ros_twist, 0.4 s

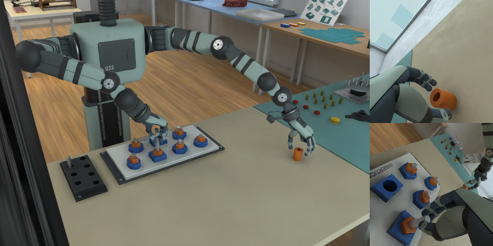R 459 3 98, -1 2 -100, 8 100 2, 6, tips 13 30 104, 20 49 105, 6 49 105, -8 33 50. L 689 451 42, 0 1 -100, -92 -40 0, 45, tips 13 -10 104, 20 -68 105, 5 -68 105, -8 -34 56. Base. Camera 1344 -406 698, -75 44 -49, 50 87 1

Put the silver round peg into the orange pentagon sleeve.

right_twist: {linear: {x: -0.002, y: 0.000, z: -0.050}, angular: {x: 0.00, y: 0.00, z: 0.00}}
right_gripper: {position: 0.000}
right_thumb: {thumb_x: 0.000, thumb_y: 0.000, thumb_z: 0.000}
right_index: {index_x: 0.000, index_y: 0.000, index_z: 0.000}
right_middle: {middle_x: 0.000, middle_y: 0.000, middle_z: 0.000}
right_ring: {ring_x: 0.000, ring_y: 0.000, ring_z: 0.000}
left_twist: {linear: {x: 0.000, y: 0.000, z: 0.000}, angular: {x: 0.00, y: 0.00, z: 0.00}}
left_gripper: {position: 0.045}
left_thumb: {thumb_x: 0.000, thumb_y: 0.000, thumb_z: 0.000}
left_index: {index_x: 0.000, index_y: 0.000, index_z: 0.000}
left_middle: {middle_x: 0.000, middle_y: 0.000, middle_z: 0.000}
left_ring: {ring_x: 0.000, ring_y: 0.000, ring_z: 0.000}
cmd_vel: {linear: {x: 0.000, y: 0.000}, angular: {z: 0.000}}
